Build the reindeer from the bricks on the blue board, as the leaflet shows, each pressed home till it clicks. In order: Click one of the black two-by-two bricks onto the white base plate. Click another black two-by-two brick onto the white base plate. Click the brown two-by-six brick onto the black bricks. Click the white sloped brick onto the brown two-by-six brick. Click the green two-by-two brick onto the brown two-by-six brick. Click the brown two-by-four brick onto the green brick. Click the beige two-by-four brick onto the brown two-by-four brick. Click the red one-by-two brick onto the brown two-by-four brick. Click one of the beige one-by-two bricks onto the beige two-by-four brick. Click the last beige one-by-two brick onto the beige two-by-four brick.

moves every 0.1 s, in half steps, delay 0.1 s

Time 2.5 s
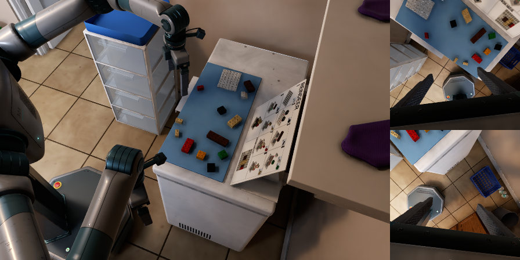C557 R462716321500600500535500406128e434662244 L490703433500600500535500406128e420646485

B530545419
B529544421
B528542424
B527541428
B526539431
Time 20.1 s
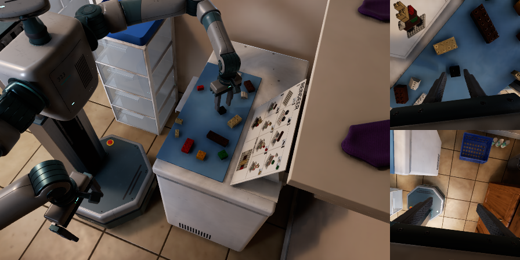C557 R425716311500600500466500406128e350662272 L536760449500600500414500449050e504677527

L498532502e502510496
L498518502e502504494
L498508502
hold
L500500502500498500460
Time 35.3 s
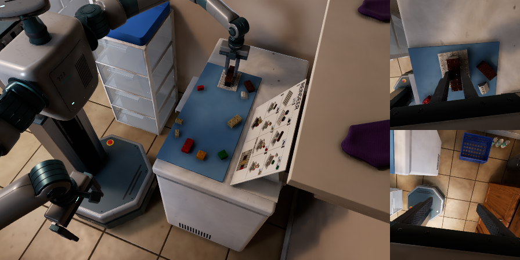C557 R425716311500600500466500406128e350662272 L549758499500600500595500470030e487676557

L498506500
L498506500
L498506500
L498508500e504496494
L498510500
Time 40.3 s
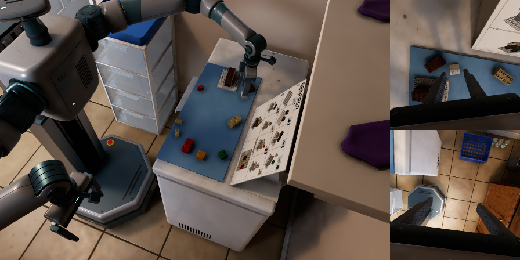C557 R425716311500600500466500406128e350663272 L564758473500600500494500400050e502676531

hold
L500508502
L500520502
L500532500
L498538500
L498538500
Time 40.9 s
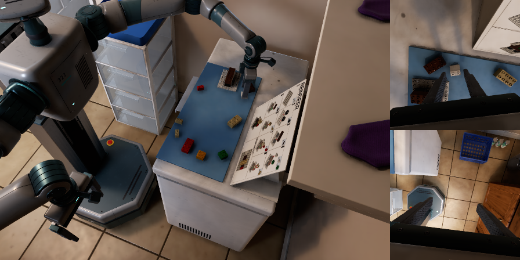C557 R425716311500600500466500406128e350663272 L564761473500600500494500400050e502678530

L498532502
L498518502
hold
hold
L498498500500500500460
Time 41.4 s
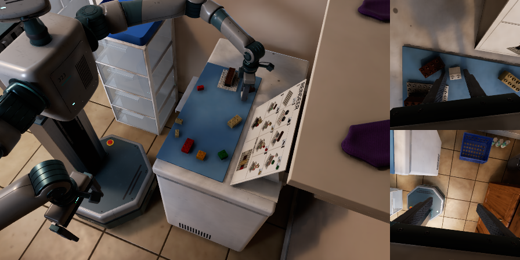C557 R425716311500600500466500406128e350663272 L564767473500600500494500400050e503681530

L498498500500500500460
L498498500500500500461
hold
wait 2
L498484502500496500500
L498468506500490500500
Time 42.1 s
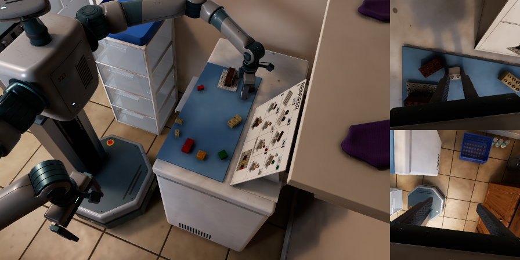C557 R425716311500600500466500406128e350663272 L564767473500600500494500400030e503681530

L495450518498474500500
L489440532498456500500
L484438549500440500500e481466541
L478440561500430500500e476468551
L474448571500426502500e472474555
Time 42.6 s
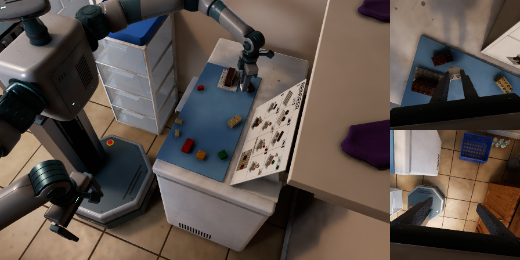C557 R425716311500600500466500406128e350663272 L562756479500600500521500402030e500677535

L474452575500426502500e468478557
L473462581500426502500e464482559
L473468583500426500500
L471480585500426500500
L471490585500428500500
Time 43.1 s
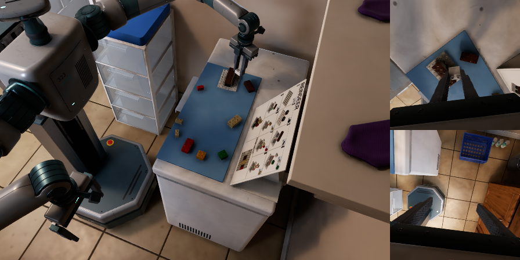C557 R425716311500600500466500406128e350663272 L557748495500600500570500429030e493672549

L474498575500434500500
L478508563500444502500
L485516540500458502500
L491522522500468500500
L496522510
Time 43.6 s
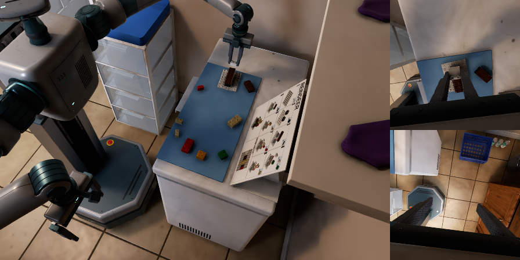C557 R425716311500600500466500406128e350662272 L552749509500600500593500464030e485673559

L496520504
L496514502500498500500
L498510500
hold
hold
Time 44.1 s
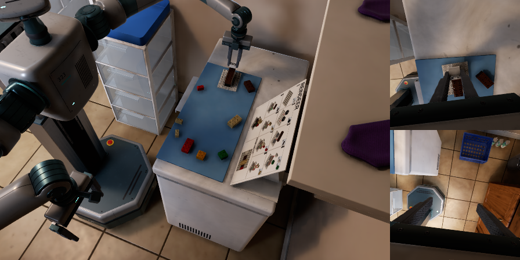C557 R425716311500600500466500406128e350662272 L552753509500600500595500470030e484674560

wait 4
L498496500
hold
hold
hold
L496502498
L496504498
L496508498
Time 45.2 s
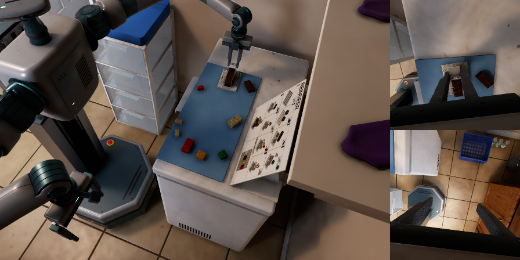C557 R425716311500600500466500406128e350662272 L552753509500600500595500470030e484675560

L498506500
L498506500
L498506500
L498508500
L498510500
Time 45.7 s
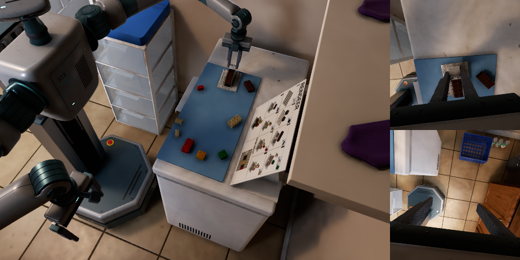C557 R425716311500600500466500406128e350662272 L552754509500600500595500470030e485675560

L498510500e506500494
L498514500e506500494
hold
hold
hold
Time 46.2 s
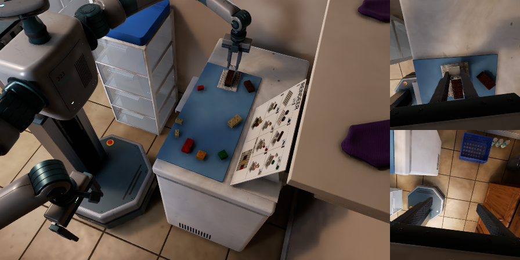C557 R424716311500600500466500406128e350662272 L552756509500600500595500470030e485675560

hold
L498504502
L498500502500498500515
hold
hold
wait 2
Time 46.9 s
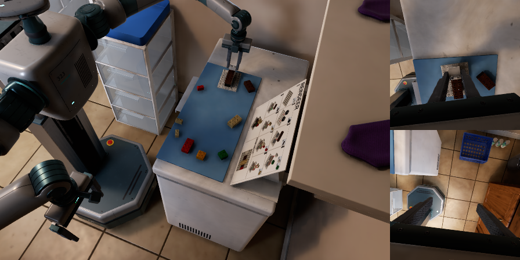C557 R425716311500600500466500406128e350662272 L552756509500600500596500470046e485675560

hold
L498496500
hold
hold
L498498500
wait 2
L498480500
L498460496500502500500
L495440482500506500500
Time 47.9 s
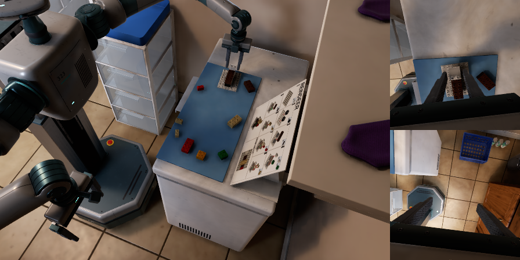C557 R425716311500600500466500406128e350662272 L552755509500600500596500471045e485675560

L491436466500512500505
L488448436500516500500
L485468408500518500500e533478455
L480484385500520500500
L478492371500522500500
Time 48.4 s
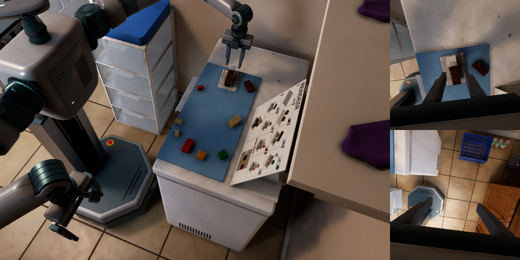C557 R424716311500600500466500406128e350662272 L551744499500600500593500463050e487671556

L478496365500524500500
L478498361500524500500
L476500361500524500500e549494408
L476498361498524500500e547492402
L476498363498524500500e545492397
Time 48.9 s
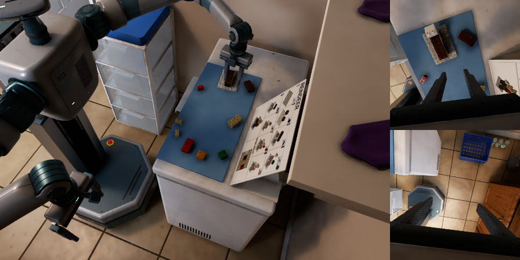C557 R425716311500600500466500406128e350662272 L546744470500600501585500447050e498669540

L478498363498524500500e541494393
L478500363498524500500
L478502363500524500500
L478506363500524500500
L478510363500524500500
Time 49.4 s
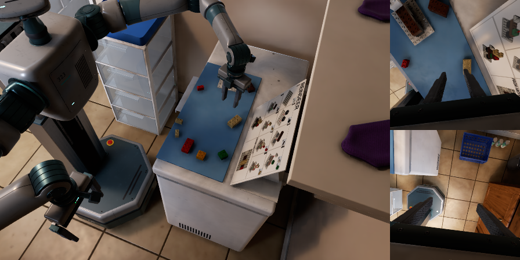C557 R425716311500600500466500406128e350662272 L542744440500600500574500433050e506668517

L478518365498524500500e516510377
L478524365498524498500
L478528367498524498500
L478532371498524498500
L480532385498522500500
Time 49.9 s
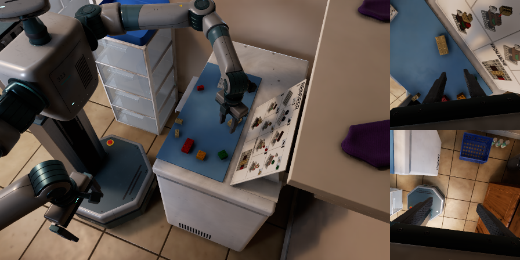C557 R424716311500600500466500406128e350662272 L538748410500600501561501421050e510670490

L483532404498518500500
L488534436498514498500
L493534464498510498500
L496524486
L498512496e498506486
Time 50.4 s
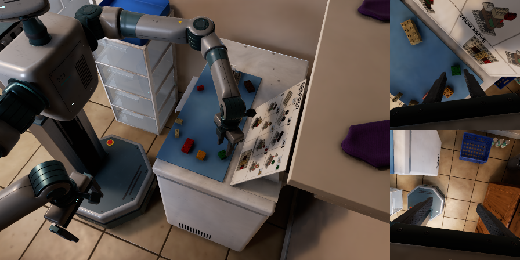C557 R424716311500600500466500406128e350662272 L535756391500600500550500413050e509676472

hold
hold
hold
hold
hold
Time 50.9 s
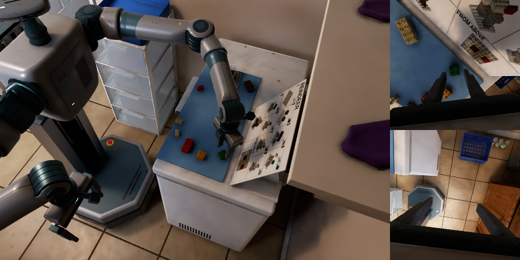C557 R424716311500600500466500406128e350662272 L535757390500600500549500413050e508677471

L498498504
L498498506
hold
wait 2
L498510502
L498522502
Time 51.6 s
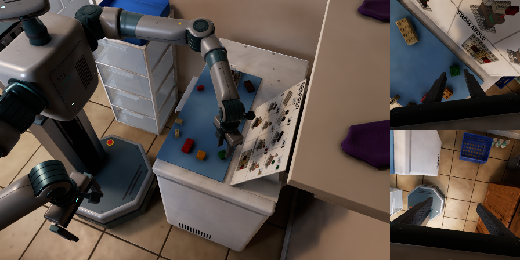C557 R424716311500600500466500406128e350662272 L535757391500600500549500413050e509677471

L498534504
L498538504
L498536504
L498532502
hold
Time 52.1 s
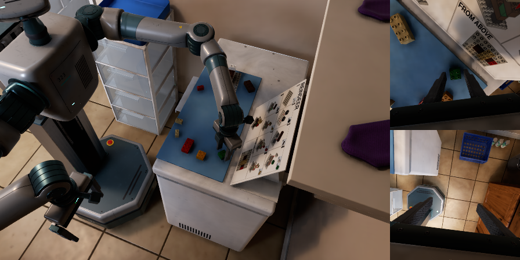C557 R425716311500600500466500406128e350662272 L535765391500600500549500413050e508681471

hold
hold
L498500502500500500460
L498500504500500500460
L498498504500500500464
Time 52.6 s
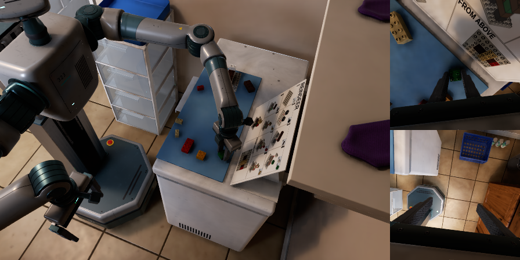C557 R424716311500600500466500406128e350662272 L535767391500600500549500413031e508682471

hold
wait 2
L500482504500498500500
L500464508500496500500
L503446526500492500500e505466522
L504442548500486500500e505460546
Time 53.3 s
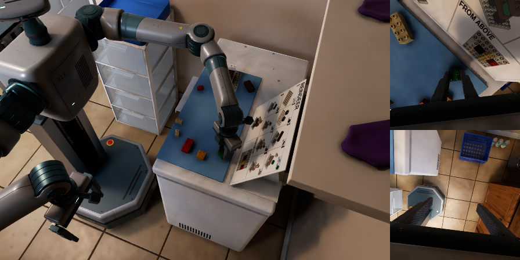C557 R425716311500600500466500406128e350662272 L535765391500600500550500413030e508681471

Re504498500 L506440578500482500500e508460572
L509444602500476500500e507464596
L514446620500474502500e503466610
L514454630500472502500
L512462632500472502500
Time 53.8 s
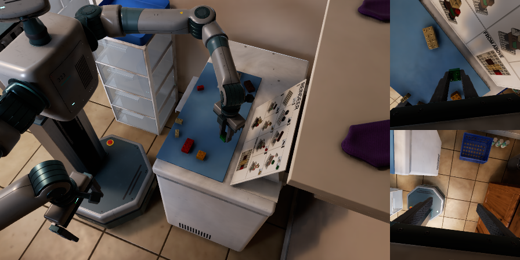C557 R425716311500600500466500406128e350662272 L537752407501600500562499421030e510672488

L512466634500472502500
L514476636502472502500e484488611
L514482638502472500500e478488611
L514490638502472500500e473490607
L514496638500472500500
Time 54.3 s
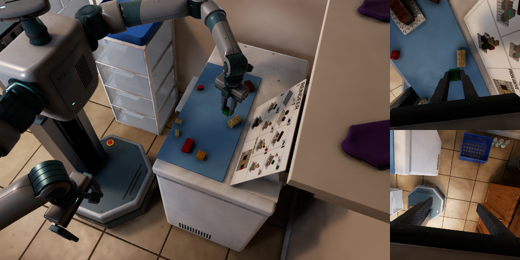C557 R424716311500600500466500406128e350662272 L540746436500600500577500436030e507669514

L514498638500472502500
L516498638500472500500
L514498638500472500500
L514498638502472500500e455504589
L514498632502474500500e455504581
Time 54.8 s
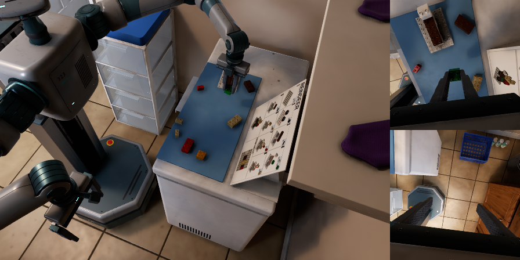C557 R425716311500600500466500406128e350662272 L543746465500600499589500453030e499669538

L514498622502476500500e456502571
L509498598500480500500
L506500572500486500500
L503506542
L501510520502496500500
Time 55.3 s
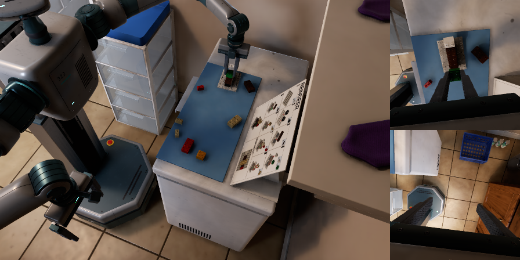C557 R425716311500600500466500406128e350662272 L546746489500600499595500469030e490670553

L498512506
L498508500
L498504500
hold
hold
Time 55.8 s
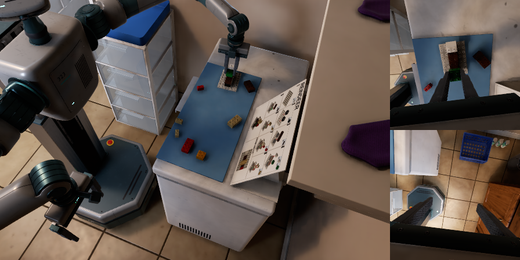C557 R425716311500600500466500406128e350662272 L546748491500600500596500471030e489671554

L498498500
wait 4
L498498498
hold
hold
hold
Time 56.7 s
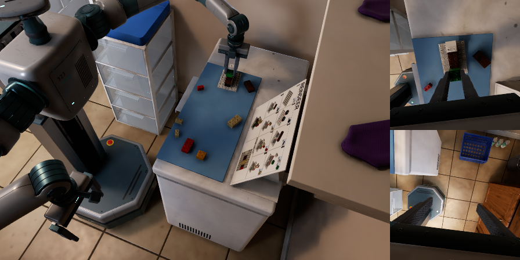C557 R425716311500600500466500406128e350662272 L546748491500600500596500471030e489671554

hold
L498510500
L498520500
L498526500
L498526502
L498520502
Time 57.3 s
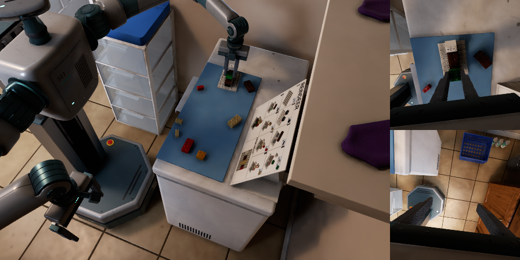C557 R425716311500600500466500406128e350662272 L546751491500600500596500471030e490672553

L498514502
L498510500
L498508500
L498510500
L498510500
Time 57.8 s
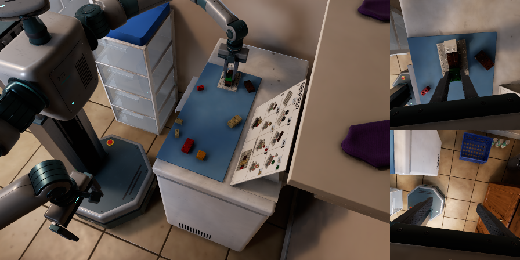C557 R425716311500600500466500406128e350662272 L546755491500600500596500471030e490674553

L498514500
L498518500
L498518500
hold
hold
L498508502
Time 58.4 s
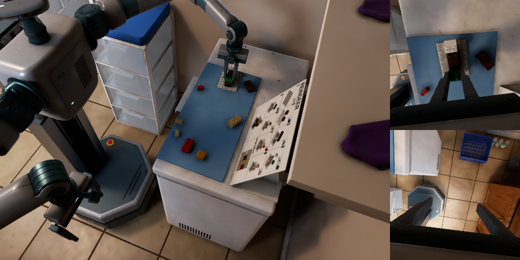C557 R424716311500600500466500406128e350662272 L546755491500600500596500471030e490675553

L498502502500500500515
L498500502
hold
hold
hold
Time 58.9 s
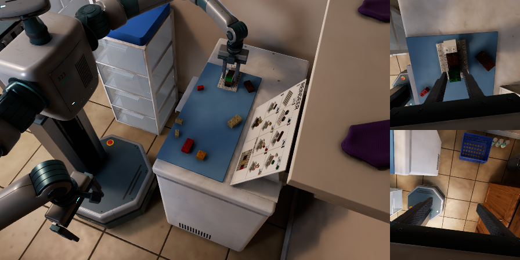C557 R425716311500600500466500406128e350662272 L547756491500600500596500471045e490675553

hold
L498498500
hold
hold
hold
L498480500
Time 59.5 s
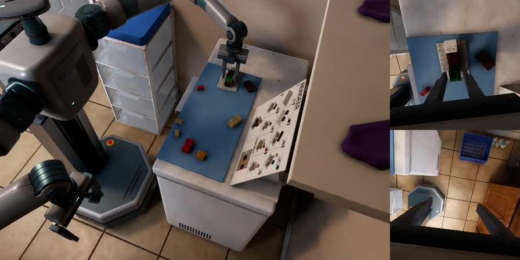C557 R425716311500600500466500406128e350662272 L546756491500600500596500471045e490675553

L498460500500498500500e500480498
L500432500498486500500e500470498
L504418500500474500505e500466496
L520422499500468500500e507466484
L534440497500468500500e517474471
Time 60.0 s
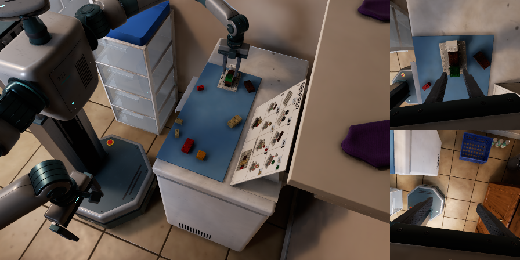C557 R425716311500600500466500406128e350662272 L547746491500600500597500477047e489670554

L552468492500470500500
L564492490500470500500
L574524490500466500500
L580548491500458500500
L580570491500454500500
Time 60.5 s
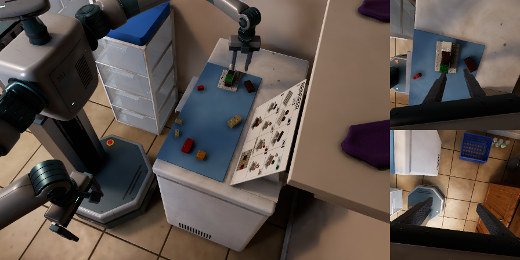C557 R425716311500600500466500406128e350662272 L558740489500600500600500501050e494668546

L572580492500454498500
L552574494502462498500
L530560497502472498500
L512536500
hold
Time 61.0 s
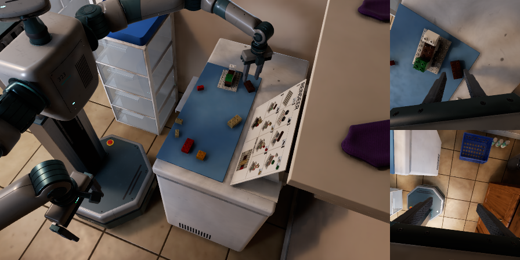C557 R425716311500600500466500406128e350662272 L572755487499600500595501531050e501676533

hold
hold
L498500500500500498500
hold
hold
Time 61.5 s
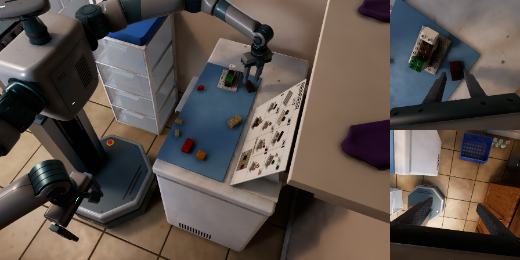C557 R425716311500600500466500406128e350662272 L572758487500600500594500533050e501677533

hold
L498508502
L500520500e504504488
L500532500
L500538500
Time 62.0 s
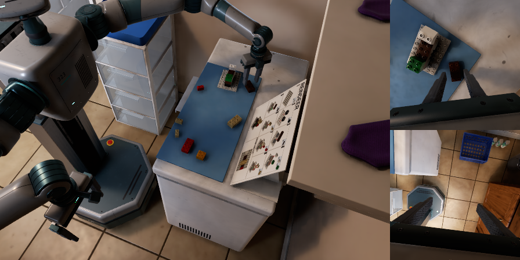C557 R425716311500600500466500406128e350662272 L572760487500600500594500533050e501677533

L498536500
L498530502
L498518502
hold
hold
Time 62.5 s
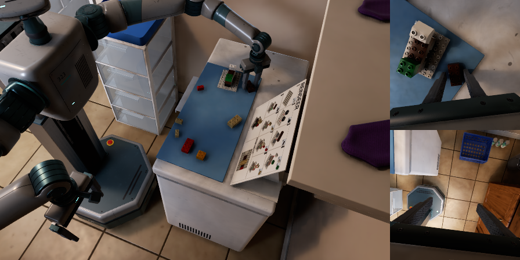C557 R425716311500600500466500406128e350662272 L573767487500600500594500533050e502680532

L498498500500500500460
L498498500500500500460
L498498500500500500461
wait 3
L498480502500502500500
L494462502500506500500
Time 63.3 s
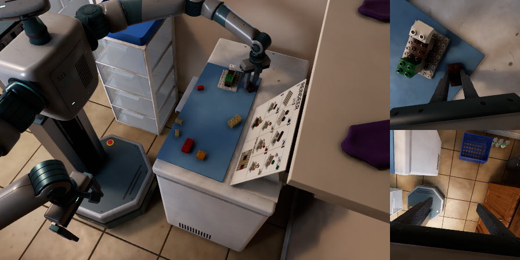C557 R425716311500600500466500406128e350662272 L572767487500600500594500533030e502680532

L478440505498520500500
L460426505500534500500
L436414510500548500500
L420412513500554502500e466456561
L414418515500554502500
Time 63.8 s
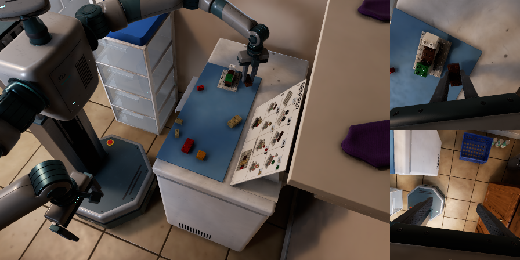C557 R425716311500600500466500406128e350662272 L567755488501600500599499516030e499675538

L416432513500550502500
L424456510500544502500
L430482510500538502500
L448506510500530502500
L466522507500522502500
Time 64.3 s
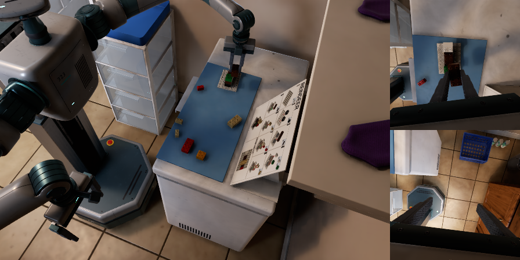C557 R424716311500600500466500406128e350662272 L550742490501600500598499481030e491669551

L484526503500514502500
L492522500
L496516500
hold
L498504502
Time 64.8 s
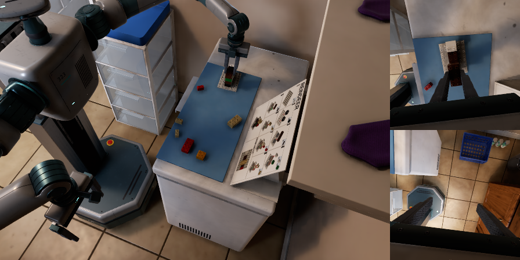C557 R425716311500600500466500406128e350662272 L546747491500600500595500470030e489671554

hold
hold
hold
L498502500
L498504500
L498506500500498500500
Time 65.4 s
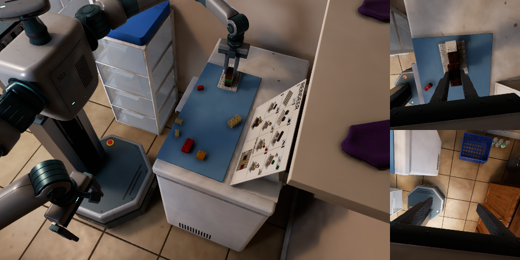C557 R425716311500600500466500406128e350662272 L546748491500600500595500470030e489672554

L498506500
L498506500
L498508500
L498510500
L498512502
